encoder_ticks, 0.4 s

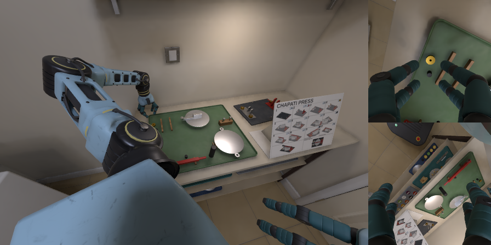R joints 142 46 -105 137 -46 59 144, 263 -25 1157, 1 39 -92, -48 81 34, 112, tips 19 -66 131, 19 66 131, -19 66 131, -19 -66 131. L joints 56 119 -88 88 -71 64 -30, 192 672 937, 0 -1 -100, 100 10 0, 32, tips 19 24 131, 19 -24 131, -19 -24 131, -19 24 131. Torso joints 735. Base. Head 60 46. Camera 92 72 1437, 35 60 -72, 87 -50 0
3666,2566,851,3610,1526,2715,3688,112,19,-66,131,19,66,131,-19,66,131,-19,-66,131,2690,3403,1049,3046,1239,2776,1708,32,19,24,131,19,-24,131,-19,-24,131,-19,24,131,735,0,0,2048,2730,2568

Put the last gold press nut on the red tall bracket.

3665,2565,850,3611,1524,2713,3689,112,19,-66,131,19,66,131,-19,66,131,-19,-66,131,2743,3407,1007,3058,1205,2778,1301,32,18,24,131,19,-25,131,-19,-24,131,-19,24,131,736,0,0,2048,2730,2568
